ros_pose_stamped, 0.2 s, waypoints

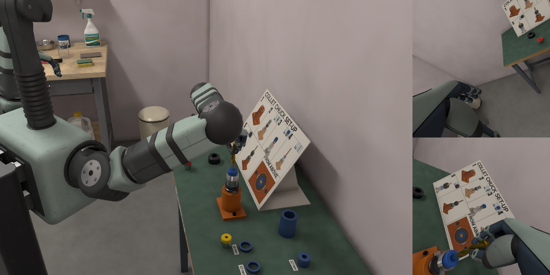R 509 -262 245, 5 1 -100, 98 -20 5, 1, tips 12 32 104, 20 49 106, 5 42 105, -8 36 47. L 304 419 372, 0 0 -100, -100 0 0, 81, tips 13 10 103, 18 -89 104, 3 -89 105, -11 -90 102. Base. Camera -332 -832 895, 67 54 -51, 63 -77 1
right_pose: {position: {x: 0.5088, y: -0.2618, z: 0.2446}, orientation: {x: 0.775, y: 0.631, z: 0.022, w: 0.013}}
right_gripper: {position: 0.0010}
right_thumb: {thumb_x: 0.0123, thumb_y: 0.0320, thumb_z: 0.1042}
right_index: {index_x: 0.0204, index_y: 0.0492, index_z: 0.1057}
right_middle: {middle_x: 0.0047, middle_y: 0.0421, middle_z: 0.1045}
right_ring: {ring_x: -0.0082, ring_y: 0.0356, ring_z: 0.0475}
left_pose: {position: {x: 0.3038, y: 0.4195, z: 0.3721}, orientation: {x: 0.707, y: -0.707, z: 0.000, w: 0.001}}
left_gripper: {position: 0.0806}
left_thumb: {thumb_x: 0.0126, thumb_y: 0.0103, thumb_z: 0.1033}
left_index: {index_x: 0.0178, index_y: -0.0890, index_z: 0.1043}
left_middle: {middle_x: 0.0033, middle_y: -0.0895, middle_z: 0.1053}
left_ring: {ring_x: -0.0106, ring_y: -0.0901, ring_z: 0.1021}
base: {forward: 0.0000, left: 0.0000, turn_left: 0.000}

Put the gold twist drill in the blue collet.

right_pose: {position: {x: 0.5088, y: -0.2618, z: 0.2386}, orientation: {x: 0.775, y: 0.631, z: 0.022, w: 0.012}}
right_gripper: {position: 0.0000}
right_thumb: {thumb_x: 0.0149, thumb_y: 0.0420, thumb_z: 0.1010}
right_index: {index_x: 0.0181, index_y: 0.0394, index_z: 0.1015}
right_middle: {middle_x: 0.0048, middle_y: 0.0418, middle_z: 0.1050}
right_ring: {ring_x: -0.0082, ring_y: 0.0357, ring_z: 0.0474}
left_pose: {position: {x: 0.3040, y: 0.4197, z: 0.3721}, orientation: {x: 0.707, y: -0.707, z: 0.000, w: 0.001}}
base: {forward: -0.0003, left: 0.0003, turn_left: -0.001}
